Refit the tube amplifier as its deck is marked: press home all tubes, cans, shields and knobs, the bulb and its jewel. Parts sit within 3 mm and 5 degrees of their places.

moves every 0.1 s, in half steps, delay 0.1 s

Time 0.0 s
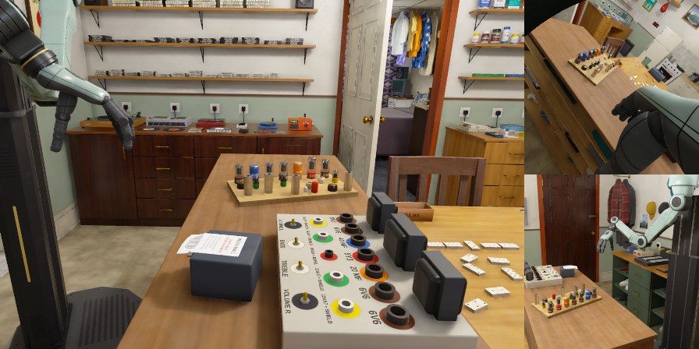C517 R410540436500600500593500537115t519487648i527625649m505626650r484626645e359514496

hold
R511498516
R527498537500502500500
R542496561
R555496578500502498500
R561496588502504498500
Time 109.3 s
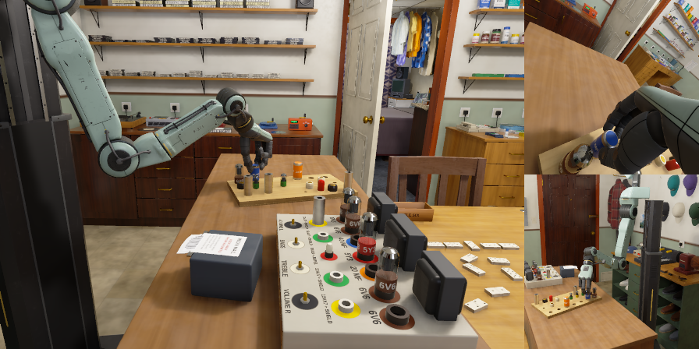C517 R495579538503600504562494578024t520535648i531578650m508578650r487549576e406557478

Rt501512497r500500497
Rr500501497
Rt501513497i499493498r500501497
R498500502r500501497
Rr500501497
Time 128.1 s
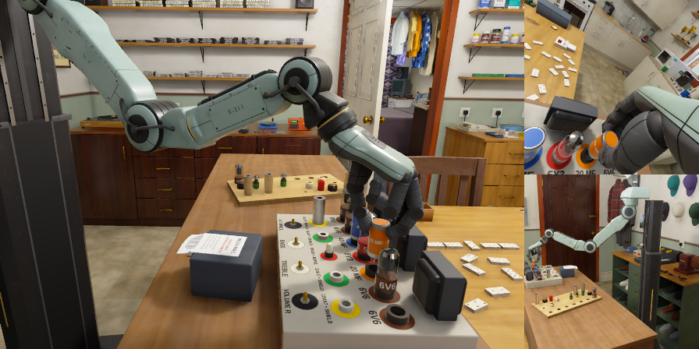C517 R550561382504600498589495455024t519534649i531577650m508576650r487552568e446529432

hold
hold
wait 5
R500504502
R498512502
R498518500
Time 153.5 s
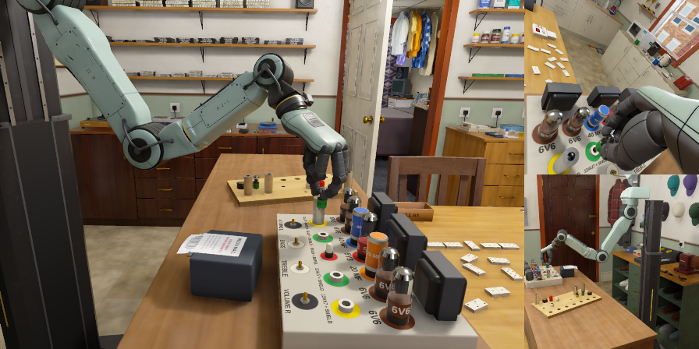C517 R533560418503600497566496425010t519541649i531570650m508571650r486552567e434545456

R502530496
hold
hold
hold
R500506502
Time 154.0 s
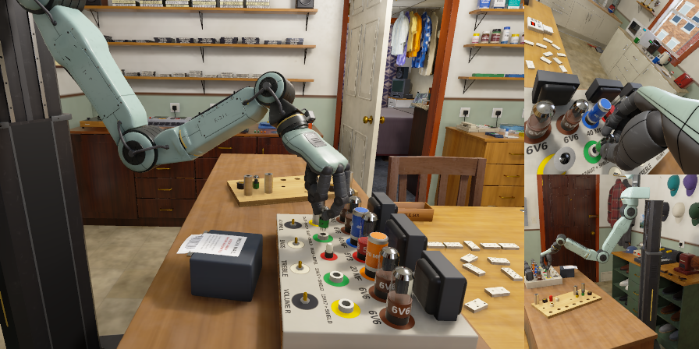C517 R533567415503600496566495425010t519541649i531570650m508571650r486552567e432547456

R500510504
R500514504
R500516502
R498514498
R498508496m500495498
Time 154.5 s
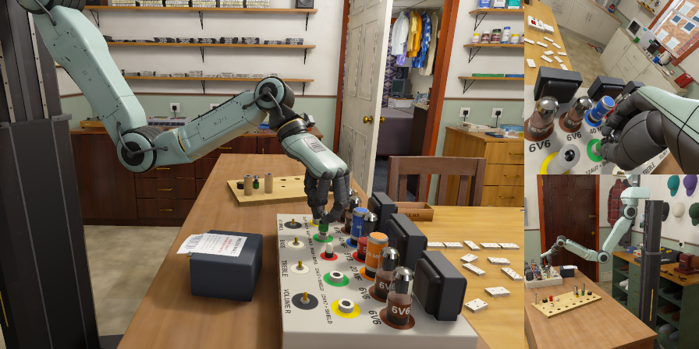C517 R533570416503600496565495425010t519541649i531570650m508571650r486552567e431547456

R500504500
hold
R500502498
hold
Rt502518494i498491497m500494497r500500501
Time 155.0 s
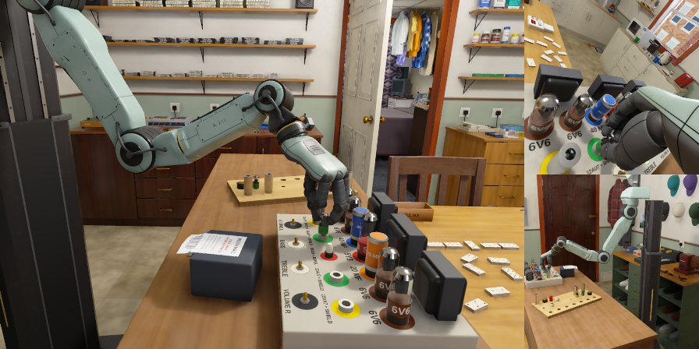C517 R533571416504600496565495425010t519541649i531570650m508571650r486552567e430548456

R500508500t504527490i497487495m499489495
R500514500t504530488i497485494m499488494
R498522500
R500530498m500488495r500500499
R500530498
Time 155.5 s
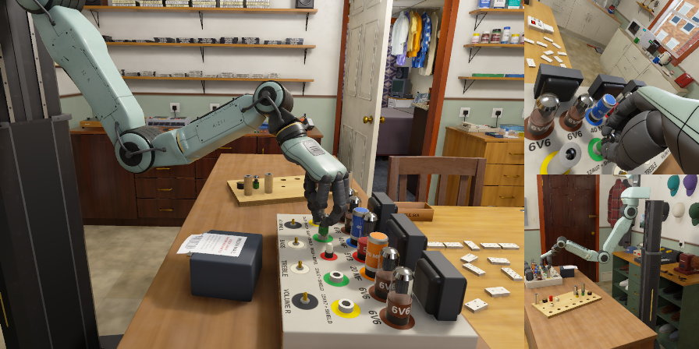C517 R533572416504600496566494425008t519542648i531569650m507570649r486552568e430548456

R500526496
R500518496m500487495
R500510496
R500508498
R500506498
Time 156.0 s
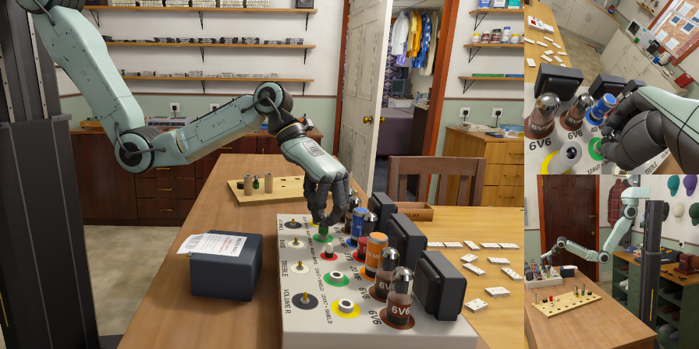C517 R533572416504600496566494425009t519542648i532569650m508570649r486552567e430548456

R500504498
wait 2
R500502498t502515495i498493498m499493497
R500500498t500501500i500499500m500499500
R502498498t500499500i500501500m500501500
R500494498
R500474500t500500499i500501500m500501500
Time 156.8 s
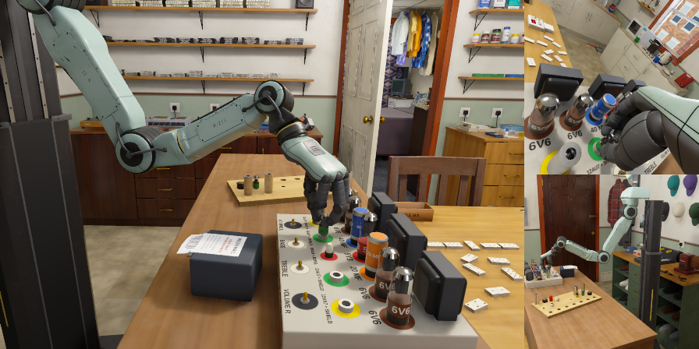C517 R533572416503600496565495425012t519539649i532570650m508570650r486552567e430548456

R498452504500498500500i500501500m500501500
R489448526500488500500t500497500i500505500m500505500r500500501
R476458551500478500500t500492501i499508500m500509500r500498505
R466470571500470500500t500490501i499510500m500510500r500499506
R461480583500466500500t500493500m500507500r500499506
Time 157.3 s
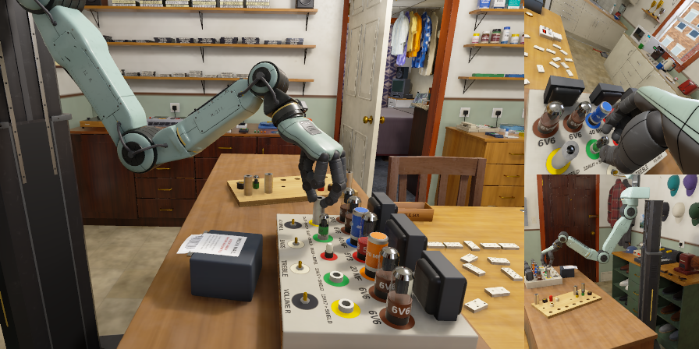C517 R530561421504600496572495431021t519536648i532576650m508576650r486551569e430548457

R457490589500466502500r501499506
R457494591500466502500r501499505
R457498591502466502500r500499504
R455500594502468502500r500499503
R455502594502468502500
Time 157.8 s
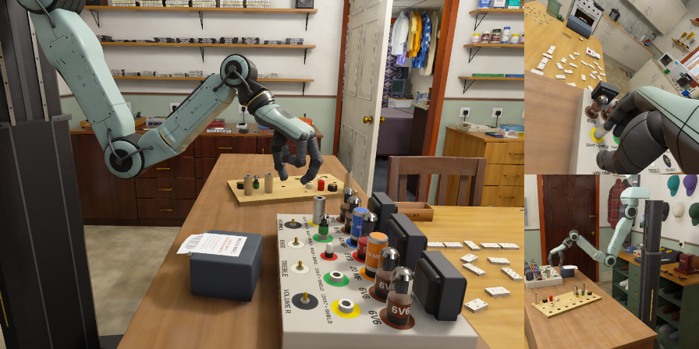C517 R519558445505600497590494457034t519529648i531583650m508583650r487549578e419554464

R455504592502468500500
R457506591502468500500
R457508593502466502500
R457510593502466502500
R457512593502468502500
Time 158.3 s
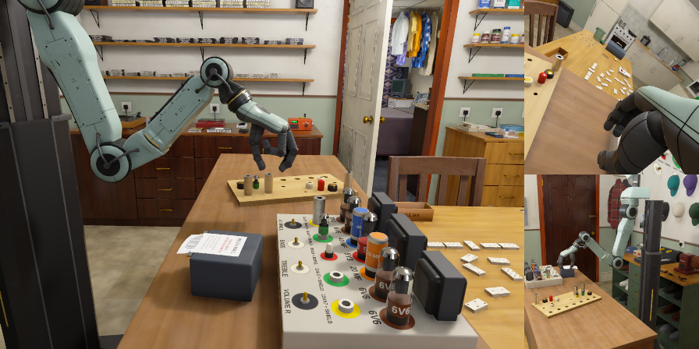C517 R507559471506600499599494486035t519529648i531583650m508583650r487548580e407558469

R457516593502466502500
R457518591502466500500
R459522587502466500500
R463526577500466502500
R472532559502472502500
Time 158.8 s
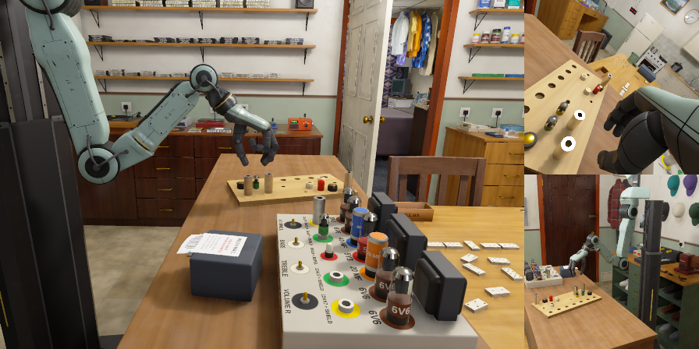C517 R495563496506600500598494518035t519529648i531583650m508583650r487548580e397560471

R481532541502482500500
R491522520502492500500
hold
hold
R500500502
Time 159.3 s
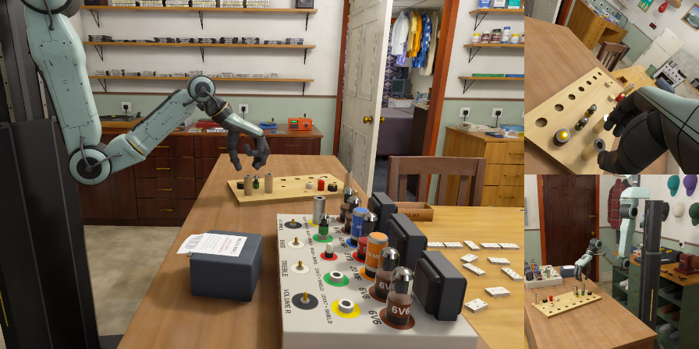C517 R491569505505600501595495532035t519529648i531583650m508583650r487548580e391560471

R500504502t500501500i500497500m500498500
R500522502t500504500i500494500m500495500
R502540502
R502544500t500504500i500494500m500495500
R500534500t500504500i500494500m500495500
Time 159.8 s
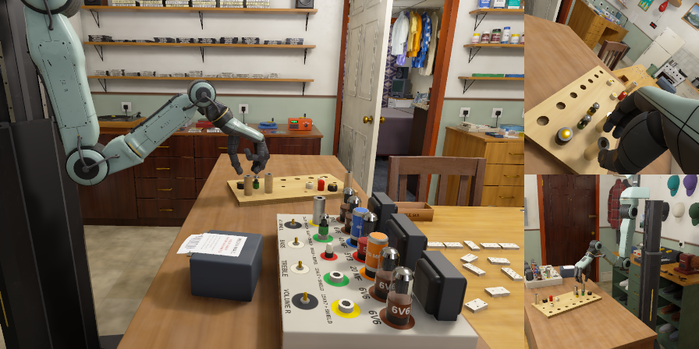C517 R491573506505600502595495532027t519532648i531578650m508579650r487548580e389561470

R500522500i500494500m500495500
R500510500t500501500m500495500
R500504500t500502499m500499499
Rt501508498i499496498m500498498r500500498
Rt502514497i498494498m500497498r500500496
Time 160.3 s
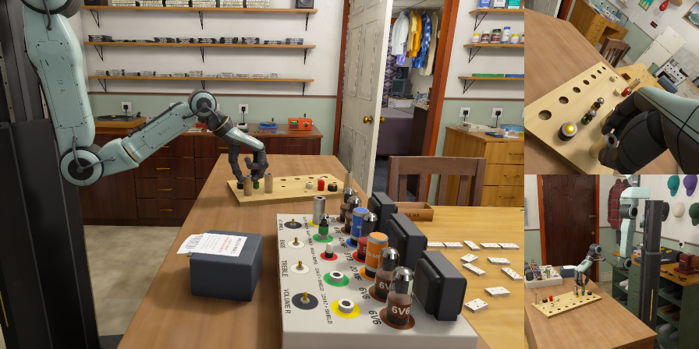C517 R491578506505600502595495532020t519534649i531572651m508573650r487548580e387561470

Rt502515496i498493497m500495498
Rr500500496
Rm500494498r500500497
Rt501512497i499492498r500500497
Rr500501497
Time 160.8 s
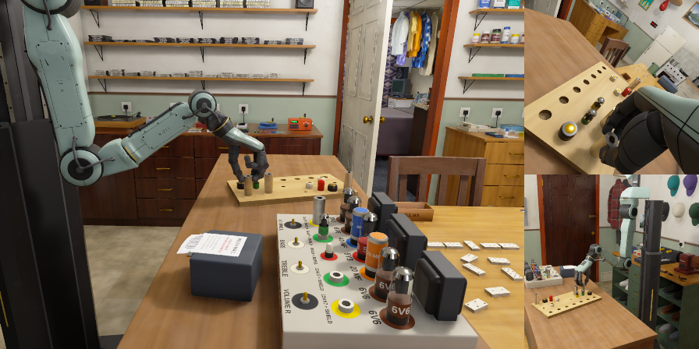C517 R491579506505600502595495532018t519536648i531573650m508574649r487548574e387561470

R500496498
R506480488r500501497
R513460474
R524452447500498500500r500501497
R536450425
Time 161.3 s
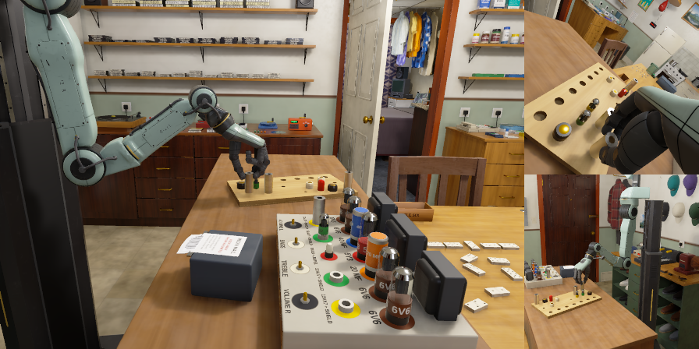C517 R492574503505600502595495532018t519536648i531572650m508574649r487550570e389561470

R541456411
R543460409r500501499
R543466407
R543468407498498500500
R543470407
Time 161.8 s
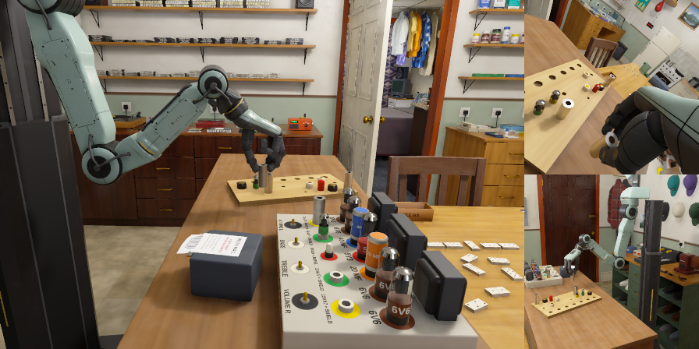C517 R503562479505600502594494533018t519536648i531572650m508574649r487551567e404558467

R543472407
R545474404
R545476404
R545478404500500500500
R543480405500498500500
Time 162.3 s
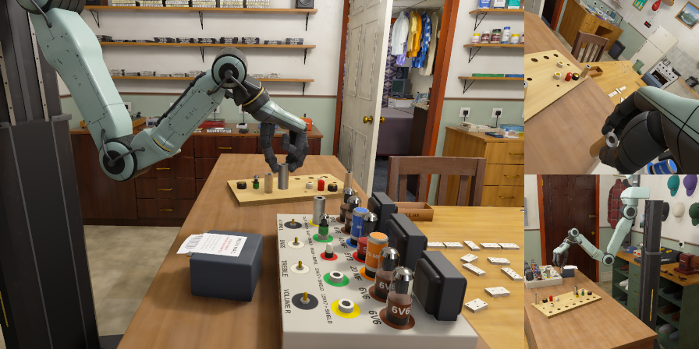C517 R515555453505600502594495534018t519536648i531572650m508574649r487551567e421552456

R543482405
R545486404
R545492404
R541498411498500498500
R532508431t502513496m499495498
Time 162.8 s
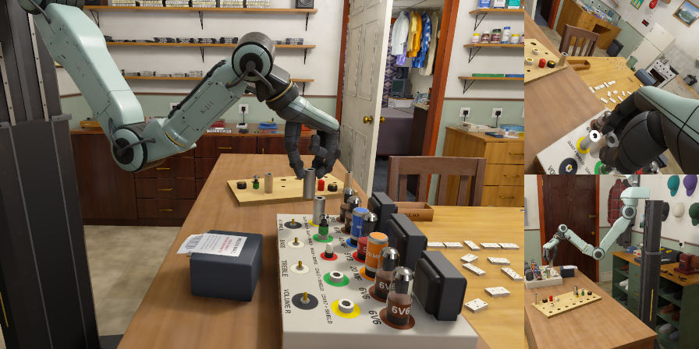C517 R528551426504600503594495535018t519536648i531572650m508574649r487551567e434542441

R521518455
R509514480498500500500
hold
R500500504
R500500502
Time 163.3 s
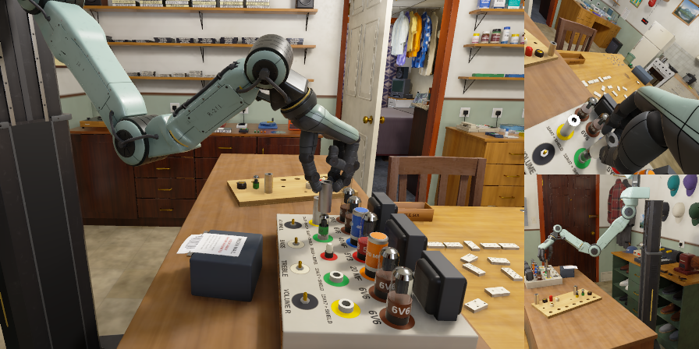C517 R533553415504600502593495535017t519536648i531572650m507574649r487551567e438537436

hold
hold
R502504502
R502514504
R502534504
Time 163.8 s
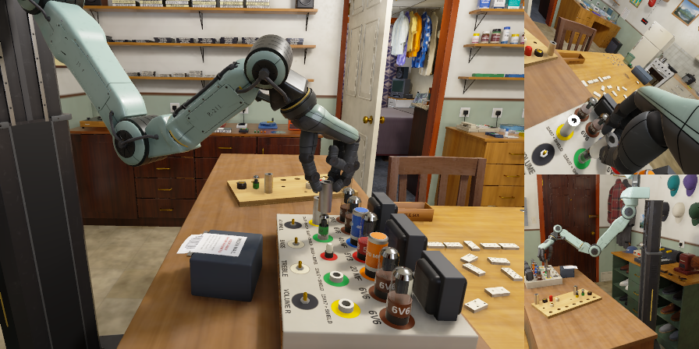C517 R533554415505600502593495535017t519536648i531572650m507574649r487551567e438538436

R502550502
R500552500
R498544500
R498534500
R500522500
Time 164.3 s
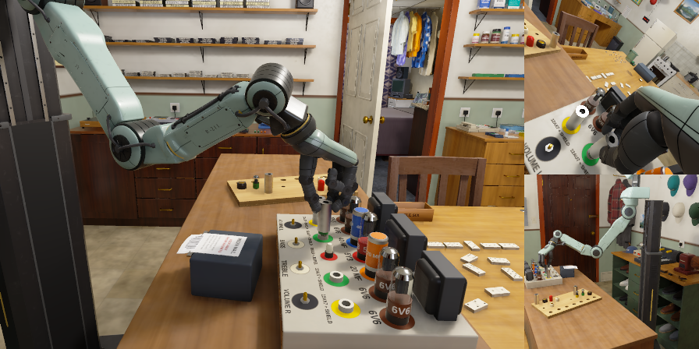C517 R533566416504600502593495535017t519536648i531572650m507574649r487551567e434541438

R500514498
R500510498
Rt502512497i498491497
R498504500
hold
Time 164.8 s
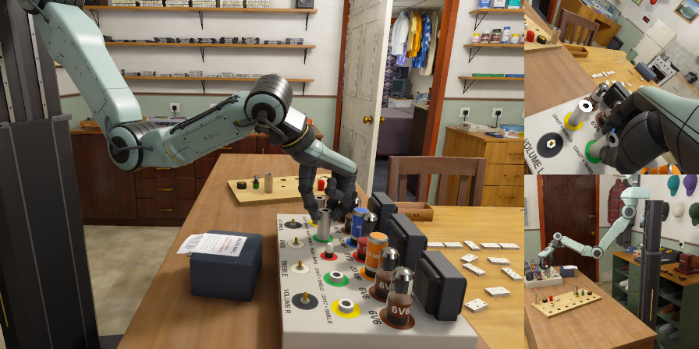C517 R533569415505600502593495535017t519536648i531572650m507573649r487551567e433541439

R500504500500500500500
Rt501510498i499494498m500497499
R500502500t500503500i500498500m500499500
R500500500t500500499i500501500m500501500
Rt500500499
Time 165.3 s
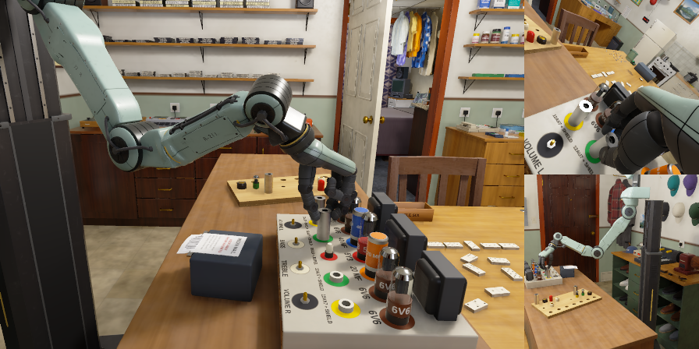C517 R533569416505600502593495535019t519535648i531573651m507574649r487551567e433542439

R500500500t500499500i500501500m500501500
R500498500i500501500m500501500
R500494500t500497500i500503500m500503500
R500488500t500497500i500504500m500504500
R500480500r500499502
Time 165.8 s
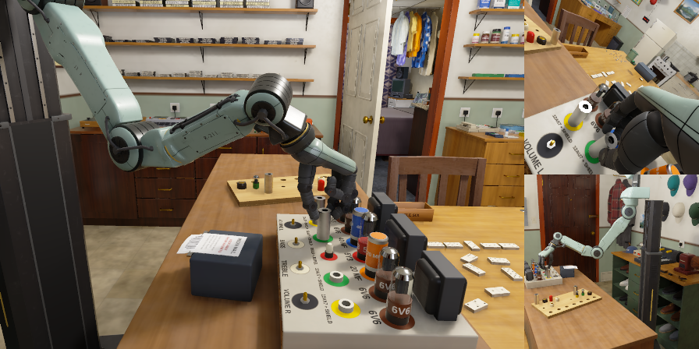C517 R533568416505600502593495535024t519533648i531575650m508577649r487551567e433541439

R500474500t501499500i499505499m500503500r500498506
R500472498t501500500r500499506
R500482498r500499507
Rr500499506
Rm501501501r500499505
